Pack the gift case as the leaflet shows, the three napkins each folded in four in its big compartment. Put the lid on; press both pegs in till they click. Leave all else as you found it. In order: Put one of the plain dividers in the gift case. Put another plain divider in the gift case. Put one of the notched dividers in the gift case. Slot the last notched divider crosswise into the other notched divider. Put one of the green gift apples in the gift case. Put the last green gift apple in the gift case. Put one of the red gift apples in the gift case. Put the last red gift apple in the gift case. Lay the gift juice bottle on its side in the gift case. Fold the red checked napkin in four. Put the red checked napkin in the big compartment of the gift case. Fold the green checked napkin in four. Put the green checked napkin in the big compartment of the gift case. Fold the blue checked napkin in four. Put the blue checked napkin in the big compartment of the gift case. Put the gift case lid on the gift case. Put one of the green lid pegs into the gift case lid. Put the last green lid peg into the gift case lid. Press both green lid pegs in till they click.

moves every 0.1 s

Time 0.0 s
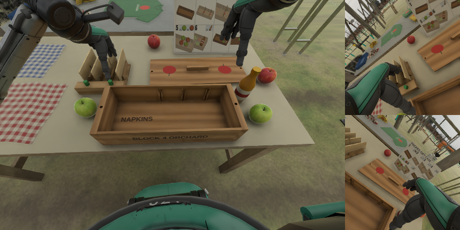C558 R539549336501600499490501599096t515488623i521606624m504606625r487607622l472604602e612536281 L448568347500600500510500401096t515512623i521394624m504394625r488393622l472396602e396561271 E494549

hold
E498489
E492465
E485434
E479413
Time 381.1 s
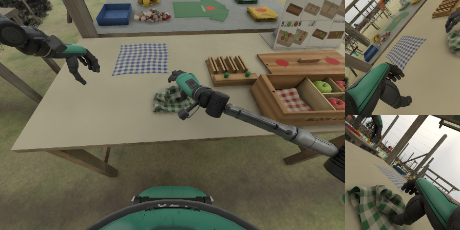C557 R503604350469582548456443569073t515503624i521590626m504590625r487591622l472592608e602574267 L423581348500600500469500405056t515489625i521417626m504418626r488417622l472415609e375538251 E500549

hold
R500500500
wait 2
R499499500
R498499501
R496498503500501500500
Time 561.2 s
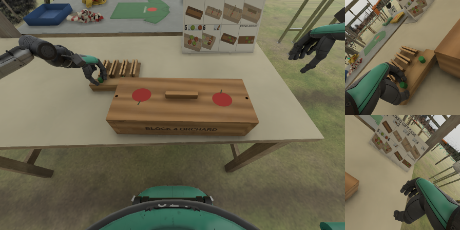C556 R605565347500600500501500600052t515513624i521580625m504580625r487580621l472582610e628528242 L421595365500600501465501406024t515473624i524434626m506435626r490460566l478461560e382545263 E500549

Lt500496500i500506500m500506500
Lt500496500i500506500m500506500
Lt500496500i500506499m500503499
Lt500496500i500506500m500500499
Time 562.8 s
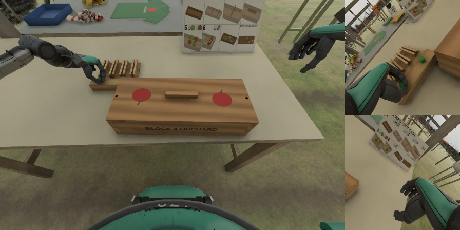C556 R605565347500600500501500600052t515513624i521580625m504580625r487580621l472582610e628528242 L421595365500600501465501406008t515464623i524444625m507439625r490460558l479461553e382545263 E500549

hold
hold
L500498499t503477490r500499499l500499499
L500496500
L500494500
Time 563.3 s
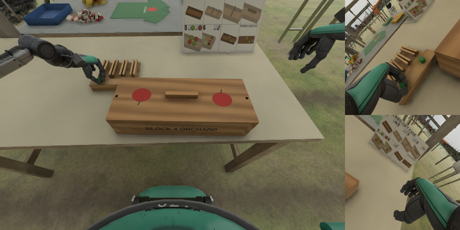C556 R605565347500600500501500600052t515513624i521580625m504580625r487580621l472582610e628528242 L421595365500600501465501406008t515464623i524444625m506439625r490459557l478459551e382545263 E500549

L500493500499500500500r499499499l500499499
L500493499
L500494500
L500494500t503476490i497512495m499516492r500499500
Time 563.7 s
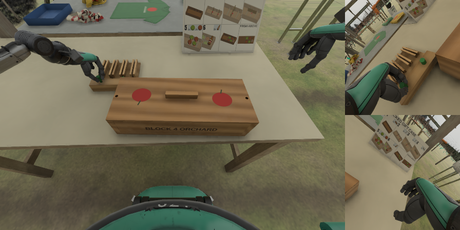C556 R605565347500600500501500600052t515513624i521580625m504580625r487580621l472582610e628528242 L421592365500600500465500406008t515464623i524444625m506439625r490458556l478458551e382544264 E500549

L500493499
L500493499
L500493500t503474489i497513495
L500493500m499517492
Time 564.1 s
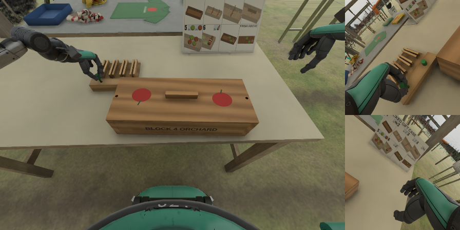C556 R605565347500600500501500600052t515513624i521580625m504580625r487580621l472582610e628528242 L421590365500600500465500406008t515464623i523444625m507439625r490457556l478458551e381544264 E500549

L500493500t503473488i498514494
L500493500t503472487i498514494
L500493500m498518491
L500493500t504471487
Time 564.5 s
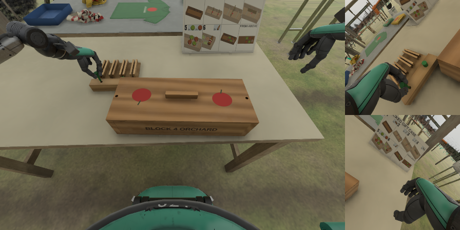C556 R605565347500600500501500600052t515513624i521580625m504580625r487580621l472582610e628528242 L421587365500600500465500406007t515464623i525445625m508439625r490457556l478458551e381543264 E500549

L500494500
L500494500
L500494499
L500494499
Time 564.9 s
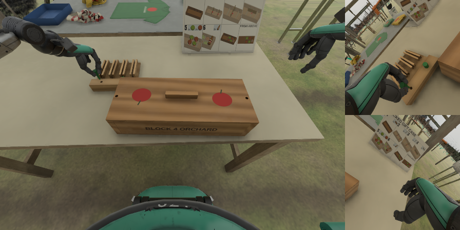C556 R605565347500600500501500600052t515513624i521580625m504580625r487580621l472582610e628528242 L421585365500600500465500406007t515464623i525445625m507439625r490457556l478458551e381543264 E500549

L500495500
L500496500
hold
hold
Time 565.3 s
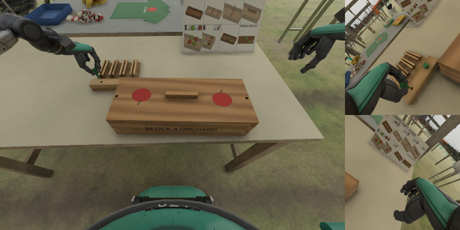C556 R605565347500600500501500600052t515513624i521580625m504580625r487580621l472582610e628528242 L421583364500600500465500406007t516464623i525445625m507439625r490457556l478458551e381542264 E500549

hold
L500498499
L501496498
L502492497
L503489495499501500500
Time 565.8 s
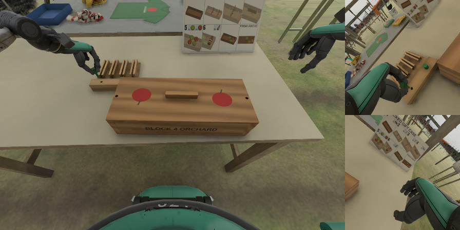C556 R605565347500600500501500600052t515513624i521580625m504580625r487580621l472582610e628528242 L422582364500600500465500406007t516464623i525445625m507439625r490457556l478458551e381542264 E500549

L504485493m498519490
L506484491499500500500
L507484490499500500500
L509485488t505470486m495520490
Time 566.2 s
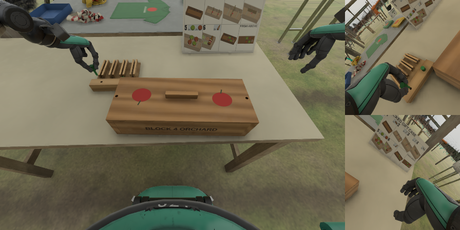C556 R605565347500600500501500600052t515513624i521580625m504580625r487580621l472582610e628528242 L424576360500600498465498406008t516465624i525445625m510439625r490457556l478458551e380540263 E500549

L511486486499500501500
L514488483
L517489481e496492494
L518491479
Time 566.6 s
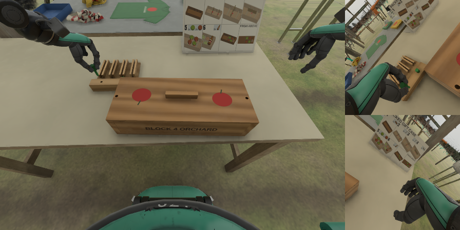C556 R605565347500600500501500600052t515513624i521580625m504580625r487580621l472582610e628528242 L430571353499600498465498406008t516465624i525445625m510439625r490457556l478458551e379538261 E500549

L518491478
L519492477t505469485m495520489
L519492478
L519494479
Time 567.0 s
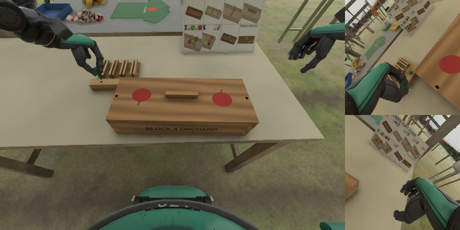C556 R605565347500600500501500600052t515513624i521580625m504580625r487580621l472582610e628528242 L438568344499600498465498406007t517464623i525445625m507440625r490457556l478458551e377536258 E500549

L518496480
L518499480
L518502480
L518503481
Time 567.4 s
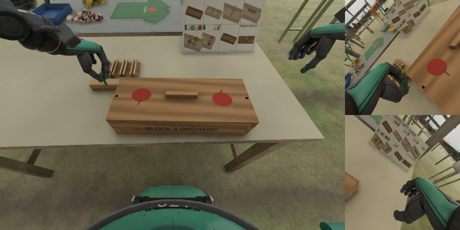C556 R605565347500600500501500600052t515513624i521580625m504580625r487580621l472582610e628528242 L445568336499600498465498406007t517464623i525445625m507440625r490457556l478458551e377535256 E500549

L516504483
L515504485
L511505488
L508506491499500499500
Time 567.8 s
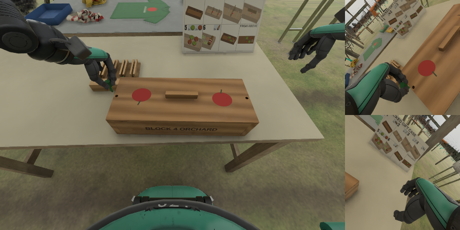C556 R605565347500600500501500600052t515513624i521580625m504580625r487580621l472582610e628528242 L450570331499600498465498406007t517464623i525445625m507440625r490457556l478458551e377536256 E500549

L504506495
L502505497t503470486
L501504499
L501502499
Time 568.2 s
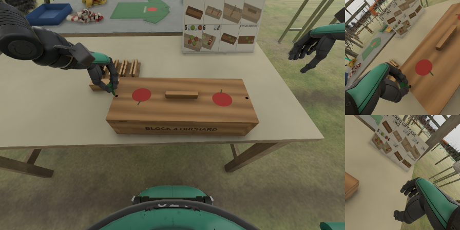C556 R605565347500600500501500600052t515513624i521580625m504580625r487580621l472582610e628528242 L451572330500600497465497406007t517464623i525445625m507440625r490457556l478458551e377536256 E500549

hold
hold
L500500500
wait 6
L500500501t502471486
L500501501
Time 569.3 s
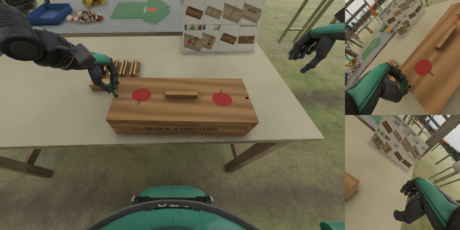C556 R605565347500600500501500600052t515513624i521580625m504580625r487580621l472582610e628528242 L451572330500600497465497406007t517464623i525445625m507440625r490457556l478458551e377536256 E500549

L501502502
hold
L501501501
L501501501501500500500
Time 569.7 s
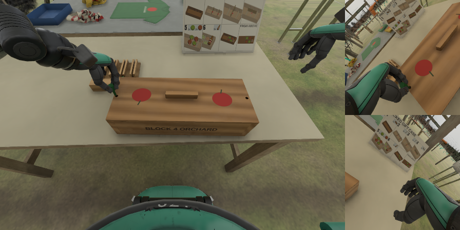C556 R605565347500600500501500600052t515513624i521580625m504580625r487580621l472582610e628528242 L452573330500600497465497406007t517464623i525445625m507440625r490457556l478458551e377537256 E500549

hold
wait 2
L500500500
L500501500
L501503500
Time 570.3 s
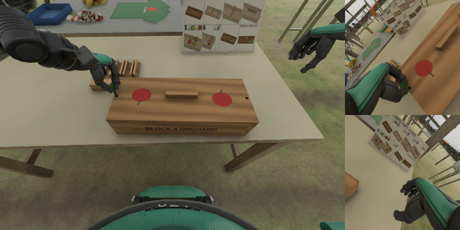C556 R605565347500600500501500600052t515513624i521580625m504580625r487580621l472582610e628528242 L452573331500600498465498406007t517464623i525445625m507440625r490457556l478458551e377537256 E500549

L501503499
L500503499
L500504500
L500504500
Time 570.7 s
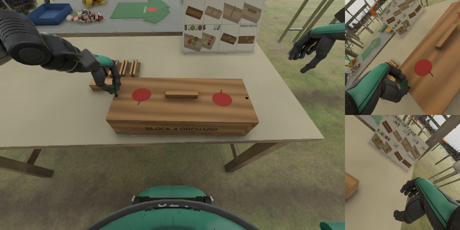C556 R605565347500600500501500600052t515513624i521580625m504580625r487580621l472582610e628528242 L452574330500600498465498406007t517464623i525445625m507440625r490457556l478458551e377537256 E500549

L500504500
L500503500
L500504500t501471486
L500503500
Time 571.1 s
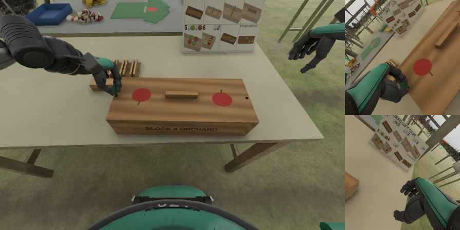C556 R605565347500600500501500600052t515513624i521580625m504580625r487580621l472582610e628528242 L452576331500600498465498406007t516464623i524445625m507440625r490457556l478458551e377538256 E500549

L500503499
L500504499
L500505500
L500499500
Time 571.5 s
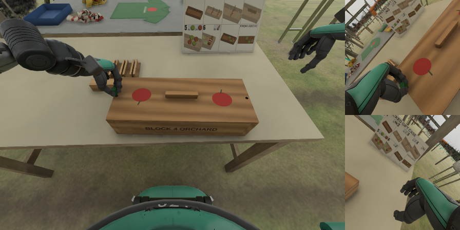C556 R605565347500600500501500600052t515513624i521580625m504580625r487580621l472582610e628528242 L452577331500600498465498406007t516464623i524445625m506440625r490457556l478458551e377538256 E500549

hold
hold
hold
hold
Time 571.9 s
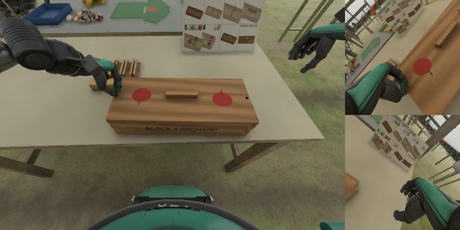C556 R605564347500600500501500600052t515513624i521580625m504580625r487580621l472582610e628528242 L452577330500600498465498406007t516464623i524445625m506440625r490457556l478458551e377538256 E500549

hold
L500499500t503463480i496517492m498523486
L500502500t505458475i495520490m498526484
L500505500t505458474i494515492m498527483
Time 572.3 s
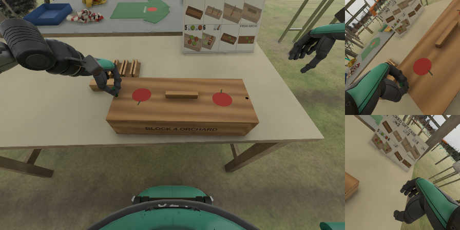C556 R605564347500600500501500600052t515513624i521580625m504580625r487580621l472582610e628528242 L452577331500600498465498406000t515461622i523453621m506437626r490457556l478458551e377538256 E500549

L500508499t504464480i495511495m498529483
L500509499t506464480i497514493m499532481
L499507500t506471485i497510495m499530483r500499499
L500508499t506468483i497510494m499531482
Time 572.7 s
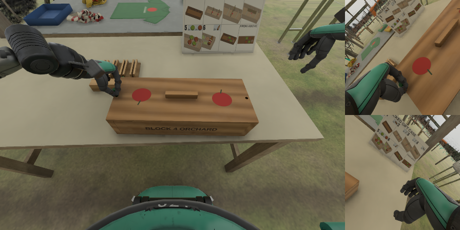C556 R605565347500600500501500600052t515513624i521580625m504580625r487580621l472582610e628528242 L452579331500600499465499406000t514461622i523456621m506436626r490457556l478458550e377538256 E500549

L500509499t508464479i497511493m499532480
L500510499t507462477m498533479
L500511500i496512493
L499511500t509459473i497512492m500530484
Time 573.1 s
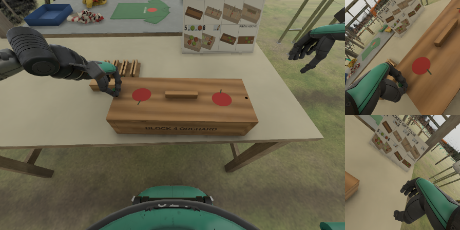C556 R605565347500600500501500600052t515513624i521580625m504580625r487580621l472582610e628528243 L452579331500600499465499406000t513460622i522456621m505436626r490456555l478458550e377539256 E500549

hold
L499512500
hold
hold
hold
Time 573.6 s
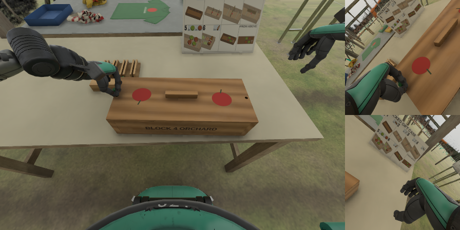C556 R605565347500600500501500600052t515513624i521580625m504580625r487580621l472582610e628528243 L452579331500600500465500406000t513459622i522456621m504436626r490456555l478458550e377538256 E500549

L499503502499500500500t509462476i497510494m500529485
L499505501498500500500t506472486i498507497m501521491
L500507501t502490497i499502499m500508498
L500507500498500500500t499500500i500500499m499500500
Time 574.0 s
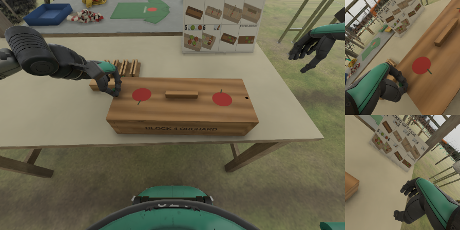C556 R605564347500600500501500600052t515513624i521580625m504580625r487580621l472582610e628528243 L452579331500600499465499406000t513461622i522455621m506435627r490456555l478458550e377538256 E500549

Lt500500499i500499499m499499499
Lt500501499i500498500m499499499
Lt501501499i500497500m499499499
Lt501505500i502490502m500495500r500501501l500501501
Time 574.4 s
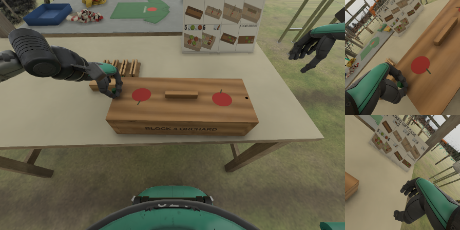C556 R605564347500600500501500600052t515513624i521580625m504580625r487580621l472582610e628528242 L452580330500600498465498406005t512464622i522455620m504433626r490456555l478458550e377539256 E500549

Lt503513501i504477504m501490499r500504503l501503503
L499501501t502516502i502467505m501486499r500502504l500501504
Li500470502m502488499r500499506l500501503
Li499491501m502492499r500500506l501501506
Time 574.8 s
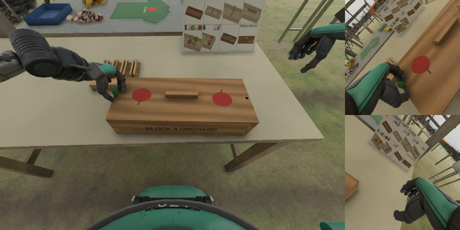C556 R605564347500600500501500600052t515513624i521580625m504580625r487580621l472582610e628528242 L452581330500600498465498406042t514479624i524422625m505421625r490459560l478460554e377539256 E500549

Lt501502501i499503501
Li500507501m501499501r500502503
Li500505500m500505501r500500502
Lm499507501r500500502
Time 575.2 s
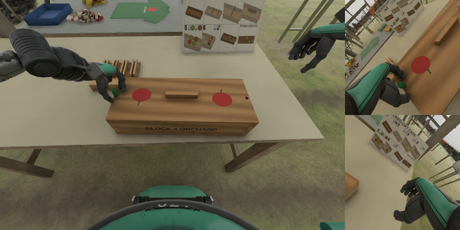C556 R605564347500600500501500600052t515513624i521580625m504580625r487580621l472582610e628528242 L452581331500600498465498406044t515481624i524425625m507418625r490460565l479461559e377539256 E500549

Lm499508500r500500501
Lm500506500
Li500499500m500504500
hold
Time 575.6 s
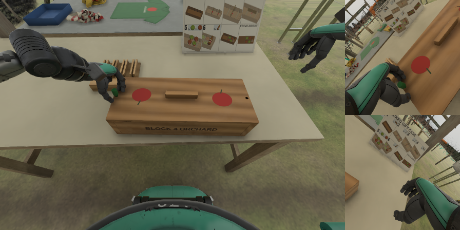C556 R605565347500600500501500600052t515513624i521580625m504580625r487580621l472582610e628528242 L452581330500600498465498406040t515481625i524426625m506426625r490460566l479461559e377539256 E500549

hold
hold
hold
L500498500
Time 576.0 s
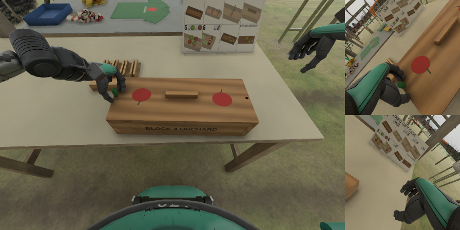C556 R605565347500600500501500600052t515513624i521580625m504580625r487580621l472582610e628528242 L452581330499600498465498406039t515481625i524426625m506426625r490460566l479461559e377539256 E500549

L500495500m500499500
L500491500
L500488500
L500487500
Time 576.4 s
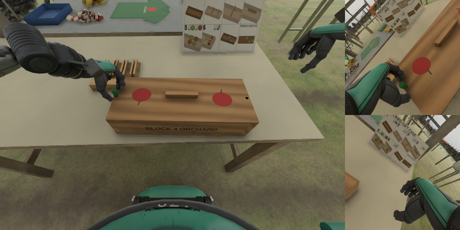C556 R605565347500600500501500600052t515513624i521580625m504580625r487580621l472582610e628528242 L452578330500600498465498406040t515481625i524426625m506426625r490460566l479461559e377538256 E500549

L500487500
L500490500
L500492500
hold
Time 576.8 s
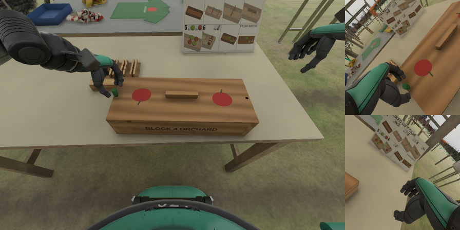C556 R605565347500600500501500600052t515513624i521580625m504580625r487580621l472582610e628528242 L452574330499600498465498406040t515481625i524426625m506426625r490460566l479461559e377537256 E500549

L500498500
hold
hold
L499500502500501500500
L499499505500503500500
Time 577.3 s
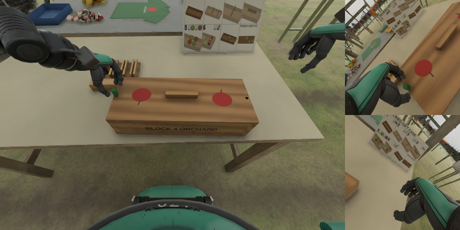C556 R605565347500600500501500600052t515513624i521580625m504580625r487580621l472582610e628528242 L452573331500600498464498407040t515481625i524426625m506426625r490460566l479461559e377537257 E500549

L498498509500505500500
L497497513501507500500t500501500i500499500m500499500
L495496516501508500500
L495495519501510499500
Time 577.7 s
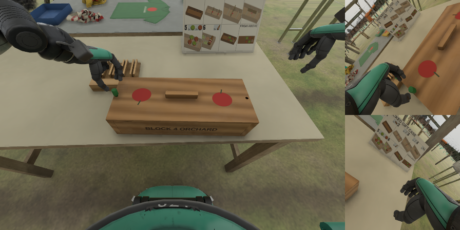C556 R605565347500600500501500600052t515513624i521580625m504580625r487580621l472582610e628528242 L451572336499600499455498411041t515481625i524425625m506425625r490460566l479461559e378538258 E500549

L495496520501511499500
L495498521501511500500
L495500522501511500500
L496502523501511500500
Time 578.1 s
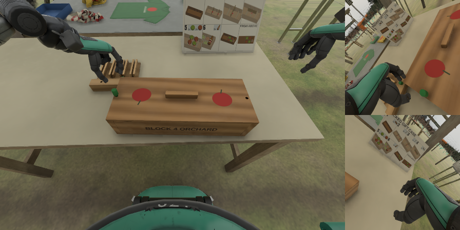C556 R605565347500600500501500600052t515513624i521580625m504580625r487580621l472582610e628528242 L449571345500600499441499419042t515481625i524425625m506425625r490460566l479461559e380540263 E500549

L496505524500511500500
L496507524500512500500
L496507524500512500500
L496507524501512500500
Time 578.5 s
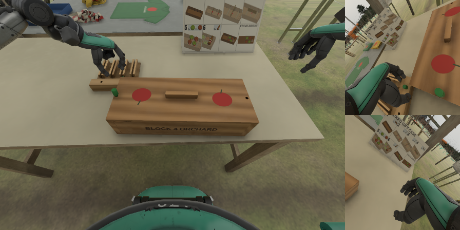C556 R605565347500600500501500600052t515513624i521580625m504580625r487580621l472582610e628528242 L447574355500600499429499430042t515481625i524425625m506425625r490460566l479461559e384543269 E500549

L496508523501511500500
L496509520500509500500
L498511515500507500500e509502511
L499513511500505500500
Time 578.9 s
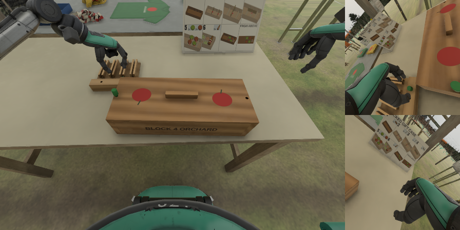C556 R605565347500600500501500600052t515513624i521580625m504580625r487580621l472582610e628528242 L446578362500600499421499439042t515481625i524425625m506425625r490460566l479461559e389545275 E500549

L500514507501503500500
L500516504501502500500
L500516503500502500500
L500516503500502500500
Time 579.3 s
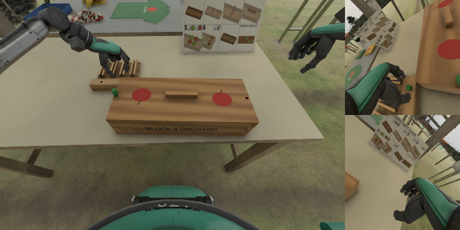C556 R605565347500600500501500600052t515513624i521580625m504580625r487580621l472582610e628528242 L446584364500600499419499442042t515481625i524425625m506425625r490460566l479461559e391547277 E500549

L501514503500502500500
L501513502
L501509501500501500500
L500506501
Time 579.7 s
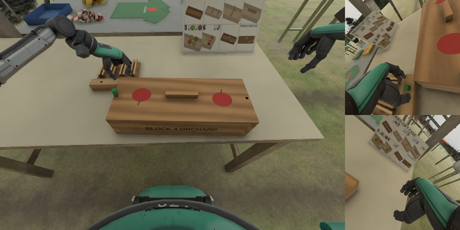C556 R605565347500600500501500600052t515513624i521580625m504580625r487580621l472582610e628528242 L446589365500600499418499443042t515481625i524425625m506425625r490460566l479461559e392549277 E500549

hold
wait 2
Lt500499500i500502500m500502500
L500501499t500494499r500500499
L500502500t500497500r499500500
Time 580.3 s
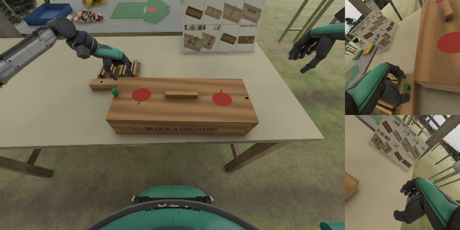C556 R605565347500600500501500600052t515513624i521580625m504580625r487580621l472582610e628528242 L446590365500600499418499443037t515478624i524426625m506426625r490460566l479461559e393549278 E500549

L499504500t500495500i500502500m500502500
L499505500t501487497i499507499m500507498r500500498l500499498
L500506500t500499500i500501500m500501500r501500500l500500501
L500506500501500500500t500505501m500499501l500500501
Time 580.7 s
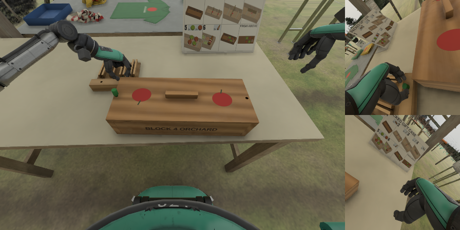C556 R605565347500600500501500600052t515513624i521580625m504580625r487580621l472582610e628528242 L446592365500600499418500443027t515472623i524430625m506430625r490460565l479461559e393550277 E500549

L500506500t499507501i500498500m500498501r500500501
L499505499
L500505500
L500505500
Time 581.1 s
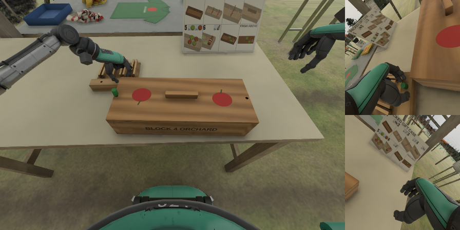C556 R605565347500600500501500600052t515513624i521580625m504580625r487580621l472582610e628528242 L446594365500600500418500443033t515477624i523429625m506429625r490460566l479461560e393550277 E500549

L500505500
hold
L500502500
hold
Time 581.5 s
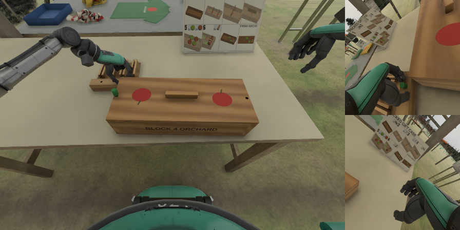C556 R605565347500600500501500600052t515513624i521580625m504580625r487580621l472582610e628528242 L446595365500600500418500443033t515477624i523429625m506429625r490460566l479461560e393551277 E500549

hold
hold
Lt500496500i500503500m500504500
Lm500505500
Lt500496500i500503500m500505500
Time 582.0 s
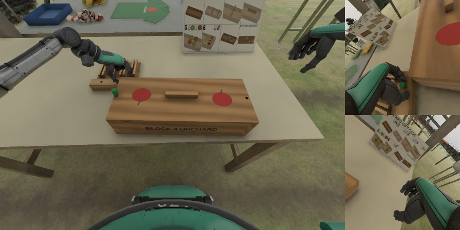C556 R605565347500600500501500600052t515513624i521580625m504580625r487580621l472582610e628528242 L446596365500600500418500443027t515474624i523432625m506433625r490460566l479461560e393551277 E500549

Lt500497500i500503500m500505500
Lt500497500m500505500
Lt500497500i500503500m500505500
Lt500497500i500503500m500505500
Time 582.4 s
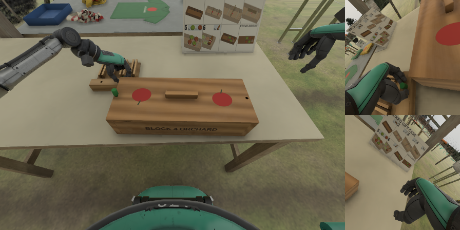C556 R605565347500600500501500600052t515513624i521580625m504580625r487580621l472582610e628528242 L446595365500600500418500443019t515471624i523435625m506438626r490460566l479461560e393551277 E500549

Lt500497501i500503501m500501500
Lt500497501i500503501m500499500
Lt500496500i500504500
Lt500494500i500506500
